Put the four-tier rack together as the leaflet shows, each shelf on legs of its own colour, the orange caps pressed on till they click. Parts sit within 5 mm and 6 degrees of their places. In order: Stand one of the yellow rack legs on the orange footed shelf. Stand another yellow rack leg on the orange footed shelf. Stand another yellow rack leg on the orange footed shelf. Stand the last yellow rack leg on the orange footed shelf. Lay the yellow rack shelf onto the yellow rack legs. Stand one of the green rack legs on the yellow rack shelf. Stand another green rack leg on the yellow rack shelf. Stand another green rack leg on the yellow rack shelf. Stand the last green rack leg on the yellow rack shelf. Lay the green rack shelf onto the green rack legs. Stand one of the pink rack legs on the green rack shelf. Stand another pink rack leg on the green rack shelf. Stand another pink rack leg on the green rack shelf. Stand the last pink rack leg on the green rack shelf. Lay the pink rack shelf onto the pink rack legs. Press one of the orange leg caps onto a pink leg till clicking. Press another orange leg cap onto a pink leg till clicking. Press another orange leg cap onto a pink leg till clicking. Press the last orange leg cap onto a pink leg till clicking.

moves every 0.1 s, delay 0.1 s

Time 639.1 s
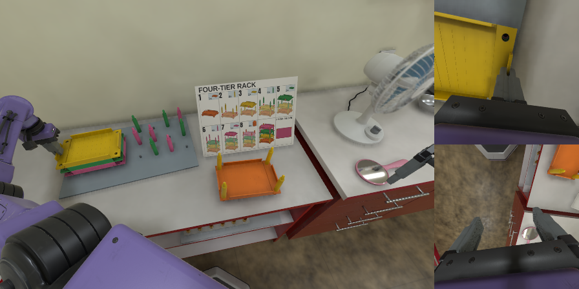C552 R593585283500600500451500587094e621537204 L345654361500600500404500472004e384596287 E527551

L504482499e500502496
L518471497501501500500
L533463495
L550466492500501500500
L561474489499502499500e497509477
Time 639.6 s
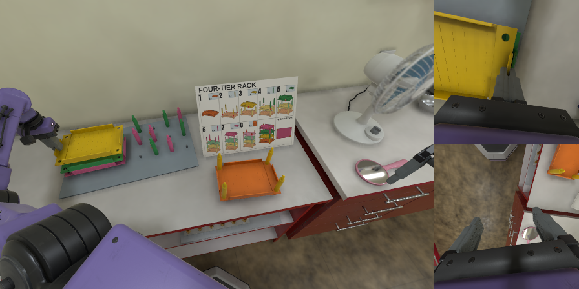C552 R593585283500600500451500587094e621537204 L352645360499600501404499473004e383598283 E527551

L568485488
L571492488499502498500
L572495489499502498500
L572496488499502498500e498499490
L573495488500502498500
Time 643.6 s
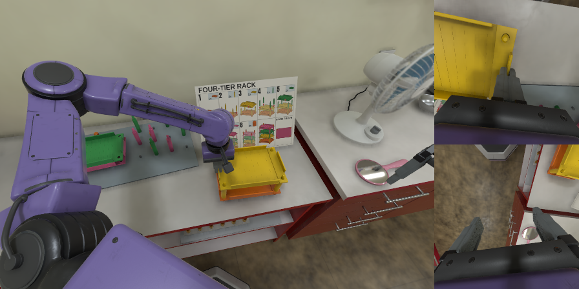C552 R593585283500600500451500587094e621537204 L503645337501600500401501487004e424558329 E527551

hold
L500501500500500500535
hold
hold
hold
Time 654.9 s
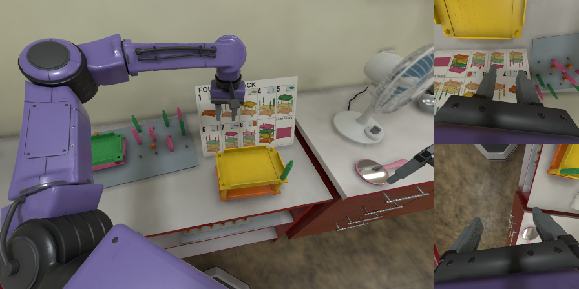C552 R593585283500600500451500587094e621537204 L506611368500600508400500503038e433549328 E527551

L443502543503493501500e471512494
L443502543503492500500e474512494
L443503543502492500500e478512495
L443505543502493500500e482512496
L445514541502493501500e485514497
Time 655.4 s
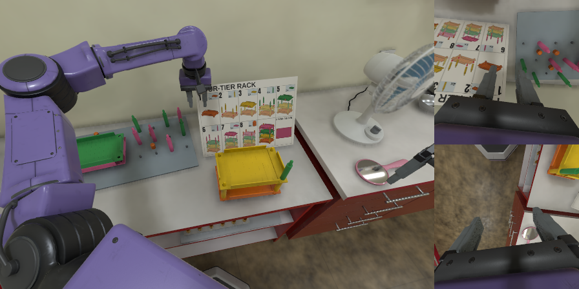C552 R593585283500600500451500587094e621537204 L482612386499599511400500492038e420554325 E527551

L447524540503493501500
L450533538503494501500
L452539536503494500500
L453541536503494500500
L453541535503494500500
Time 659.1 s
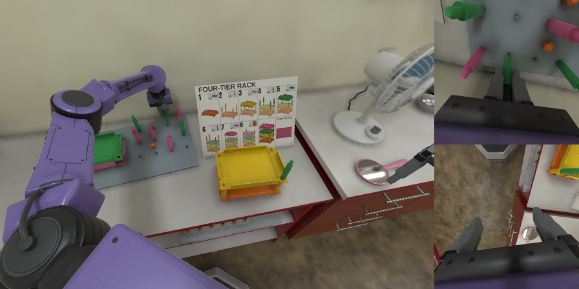C552 R593584283500600500451500587094e621537204 L440651418496598517404501473017e423575330 E527551

L530445484500504500500e487475493
L537447480500505500500e489478493
L540449479499505500500
L541450479499505500500
L541450479499505500500
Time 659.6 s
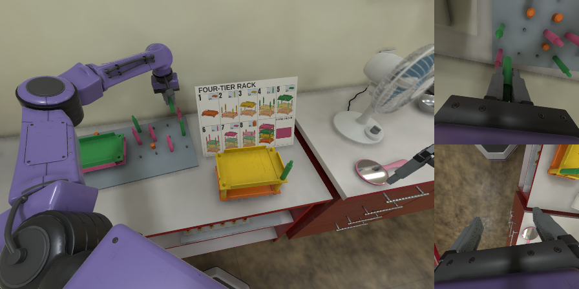C552 R593585283500600500451500587094e621537204 L454629411497598518402501480017e417565327 E527551

L542451478499506500500
L542451478500506500500
L543451477500506501500e512480500
L545456476499506501500e516482501
L549464475499506500500
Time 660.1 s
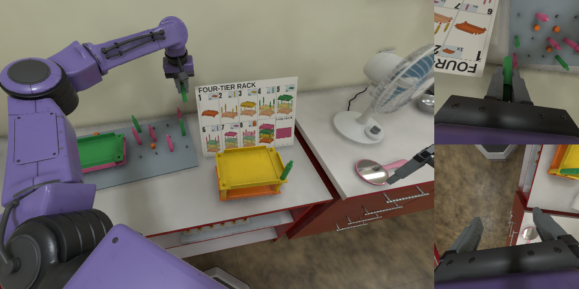C552 R593585283500600500451500587094e621537204 L469610403498598518401501487017e420556326 E527551

L553482473499507500500
L556499471500507500500
L557512470500508500500e522496506
L558518470500508500500e524500507
L558520470500508499500e527502508
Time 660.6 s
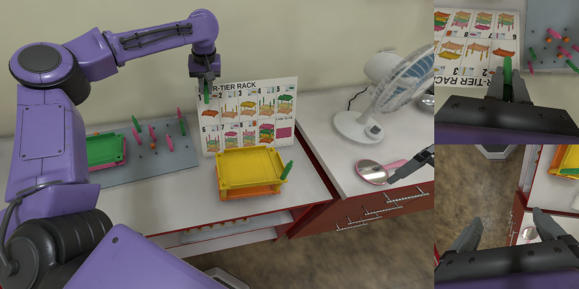C552 R593585283500600500451500587094e621537204 L494604390499598518400500498017e428550327 E527551

L558521470500508499500e531500507
L558521470500508499500e535501507
L557520470500508500500e537502506
L557520470500507500500e539505505
L557520470500507499500
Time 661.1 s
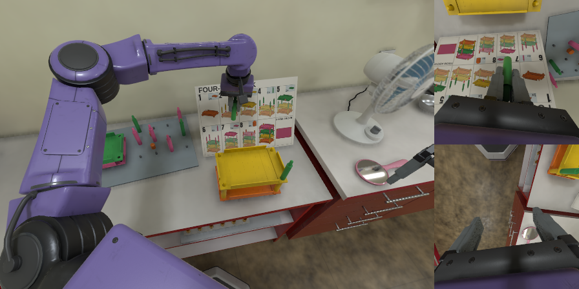C552 R593585283500600500451500587094e621537204 L519613378501598518400500510017e442550330 E527551

L558521470500508499500
L558520470500508499500e545508499
L556520471500508499500e546509497
L553518472500507499500e545512496
L543515478500506499500e536510495
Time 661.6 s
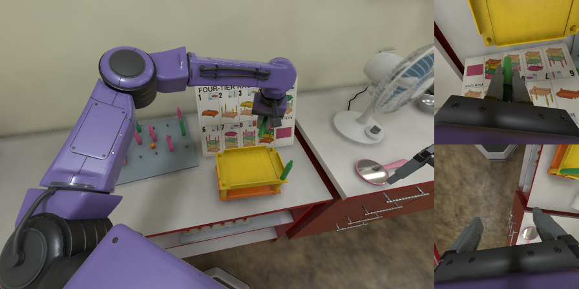C552 R593585283500600500451500587094e621537204 L543622365504598517402500521017e461553330 E527551

L531510484e526507495
L517506491e514505497
L507502496500501500500
hold
hold
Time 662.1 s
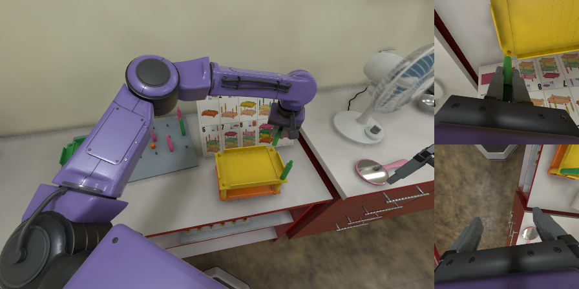C552 R593585283500600500451500587094e621537204 L554625360505598517403500525017e471556329 E527551

hold
hold
L499506500
L498511500
L497518500
L498520500
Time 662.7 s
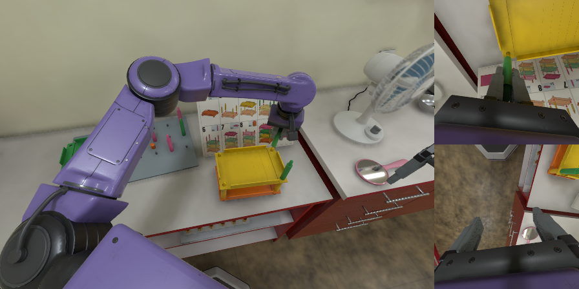C552 R593585283500600500451500587094e621537204 L554627360504598517403500525017e472557329 E527551

L499520500
L500518500
L500512500
hold
hold
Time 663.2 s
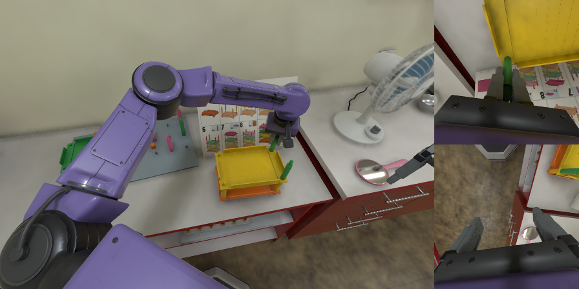C552 R593585283500600500451500587094e621537204 L553634360505598517403500525017e472559329 E527551

hold
L500502500
hold
L500502500500500500521
hold
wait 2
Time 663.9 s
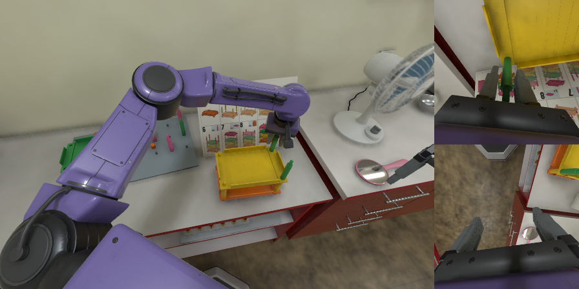C552 R593585283500600500451500587094e621537204 L553635360505598517403500525038e472560329 E527551

L500495500
L500486500e498497500
L500471500e496490499
L500454500e495482497
L492445502e489477497
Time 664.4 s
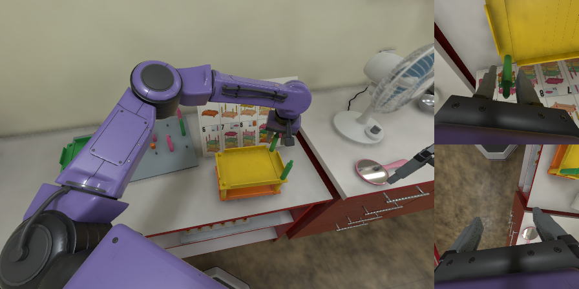C552 R593585283500600500451500587094e621537204 L553632360505598517403500525038e472558329 E527551

L480446506
L463461512
L449483517
L438501521e445498507
L434512522e442507507
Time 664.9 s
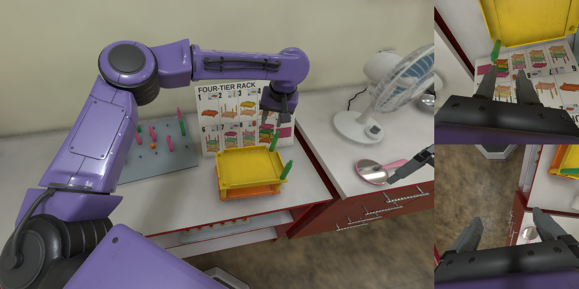C552 R593585283500600500451500587094e621537204 L543612363505598518403500525038e461549329 E527551

L433515523e442511504
L433516522e443513500
L433516522e445514497
L432516522e446515493
L432516522e450516491
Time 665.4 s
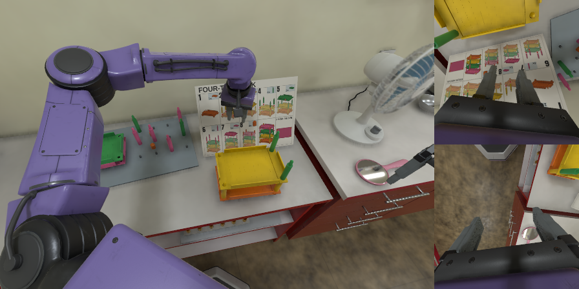C552 R593585283500600500451500587094e621537204 L516618372505598517403501525038e436553330 E527551

L433516522e453517488
L434516522e456517486
L434516522e459517484
L434515522e462517483
L433515522e466517483
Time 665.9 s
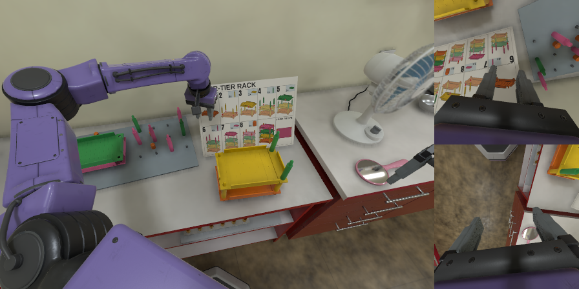C552 R593585283500600500451500587094e621537204 L490624381505598517403501525038e416560325 E527551

L433515522e470516483
L433515522e473516483
L434515522
L434515522
L434514522
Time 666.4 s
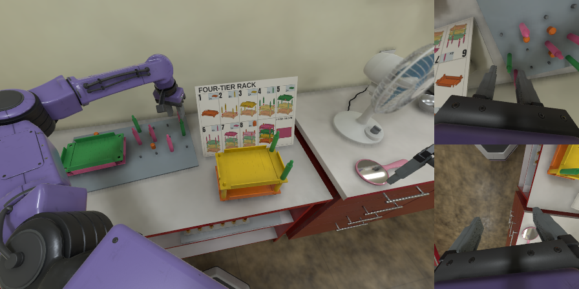C552 R593585283500600500451500587094e621537204 L459631391505598517403501525038e403568318 E527551

L434515522
L433515522
L434515522
L434514522
L436514522
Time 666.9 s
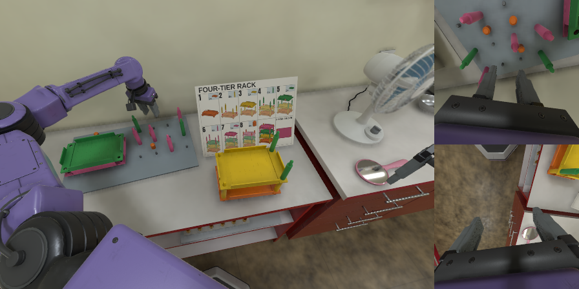C552 R593585283500600500451500587094e621537204 L433637400505598517403501525038e398571314 E527551

L443512519
L457509515
L472505509
L487502505
hold
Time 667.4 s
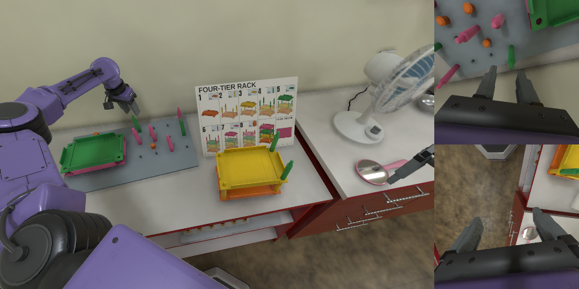C552 R593585283500600500451500587094e621537204 L409642408505598517403501525038e401572316 E527551

hold
L500500500
hold
L500501500
L500506500
L500513500500501500500
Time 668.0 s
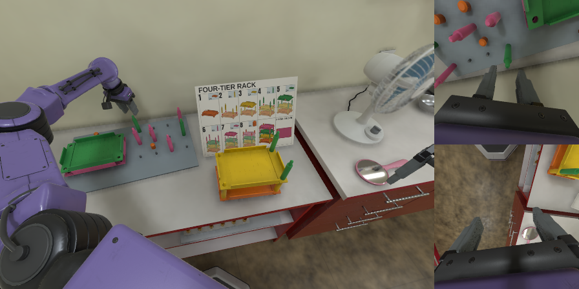C552 R593585283500600500451500587094e621537204 L407642408505598517403500525038e401572317 E527551

L500526500
L500537500e505512506
L500540500500500501500e508513506
L500536500e508513505
L500527500
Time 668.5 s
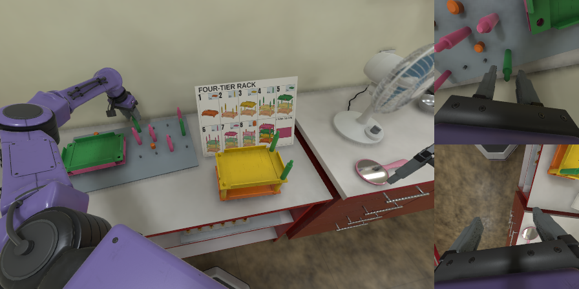C552 R593585283500600500451500587094e621537204 L407651408505598517403500526038e403576319 E527551

L500518499
L500510499
hold
hold
L500500500500500500462
